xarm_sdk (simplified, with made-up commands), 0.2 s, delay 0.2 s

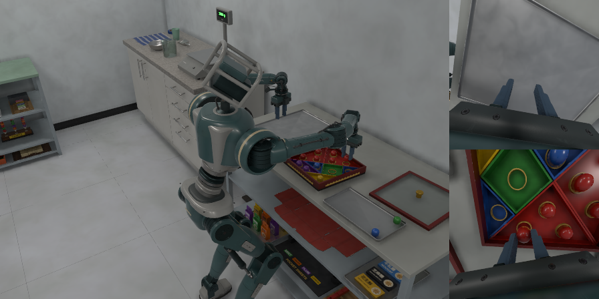R 605 -140 61, 0 -2 -100, -24 97 -2, 28. L 519 280 132, 1 0 -100, 98 20 1, 43. Base. Camera -672 -1299 1118, 40 76 -52, 87 -49 -5
right.set_servo_cartesian([604.8, -139.8, 61.0, -179.1, -0.2, -166.4])
right.set_gripper_position(217)
left.set_servo_cartesian([519.4, 280.4, 132.0, 179.6, 0.3, 101.8])
left.set_gripper_position(330)
base.move(0.0, 0.0, 0.0)

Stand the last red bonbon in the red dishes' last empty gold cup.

right.set_servo_cartesian([605.7, -139.6, 41.8, -179.1, -0.1, -166.3])
right.set_gripper_position(198)
base.move(0.0, 0.1, 0.0)
